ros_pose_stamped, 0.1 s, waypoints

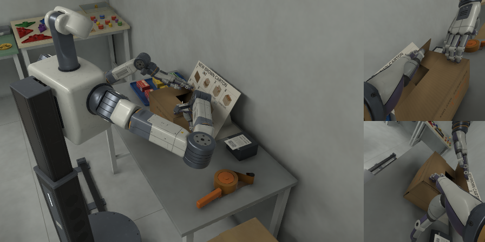R 425 -241 219, 2 2 -100, 33 95 2, 96, tips 15 -37 106, 21 130 107, 4 130 108, -12 131 104, -31 125 84. L 523 -67 257, -1 -30 -96, -63 74 -22, 32, tips 56 -103 75, 27 -145 95, 3 -155 100, -19 -145 97, -41 -124 83. Base. Camera -507 -1063 1154, 60 54 -59, 67 -74 0
right_pose: {position: {x: 0.4253, y: -0.2409, z: 0.2190}, orientation: {x: 0.165, y: 0.986, z: 0.011, w: 0.007}}
right_gripper: {position: 0.0960}
right_thumb: {thumb_x: 0.0153, thumb_y: -0.0367, thumb_z: 0.1063}
right_index: {index_x: 0.0212, index_y: 0.1295, index_z: 0.1073}
right_middle: {middle_x: 0.0044, middle_y: 0.1299, middle_z: 0.1085}
right_ring: {ring_x: -0.0122, ring_y: 0.1307, ring_z: 0.1042}
right_little: {little_x: -0.0306, little_y: 0.1248, little_z: 0.0835}
left_pose: {position: {x: 0.5228, y: -0.0672, z: 0.2573}, orientation: {x: 0.330, y: -0.932, z: 0.140, w: 0.054}}
left_gripper: {position: 0.0319}
left_thumb: {thumb_x: 0.0558, thumb_y: -0.1034, thumb_z: 0.0746}
left_index: {index_x: 0.0272, index_y: -0.1454, index_z: 0.0947}
left_middle: {middle_x: 0.0031, middle_y: -0.1553, middle_z: 0.0997}
left_ring: {ring_x: -0.0186, ring_y: -0.1447, ring_z: 0.0970}
left_little: {little_x: -0.0409, little_y: -0.1242, little_z: 0.0830}
base: {forward: 0.0000, left: 0.0000, turn_left: 0.000}

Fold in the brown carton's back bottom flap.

right_pose: {position: {x: 0.4264, y: -0.2436, z: 0.2155}, orientation: {x: 0.166, y: 0.986, z: 0.000, w: 0.000}}
right_thumb: {thumb_x: 0.0154, thumb_y: -0.0361, thumb_z: 0.1057}
right_index: {index_x: 0.0212, index_y: 0.1294, index_z: 0.1074}
right_middle: {middle_x: 0.0036, middle_y: 0.1269, middle_z: 0.1108}
right_little: {little_x: -0.0309, little_y: 0.1249, little_z: 0.0834}
left_pose: {position: {x: 0.5046, y: -0.0658, z: 0.1926}, orientation: {x: 0.320, y: -0.933, z: 0.162, w: 0.018}}
left_gripper: {position: 0.0282}
left_thumb: {thumb_x: 0.0550, thumb_y: -0.1044, thumb_z: 0.0750}
left_index: {index_x: 0.0257, index_y: -0.1418, index_z: 0.0973}
left_middle: {middle_x: 0.0051, middle_y: -0.1514, middle_z: 0.1046}
left_ring: {ring_x: -0.0177, ring_y: -0.1434, ring_z: 0.0993}
left_little: {little_x: -0.0394, little_y: -0.1218, little_z: 0.0865}
base: {forward: -0.0001, left: 0.0000, turn_left: 0.000}
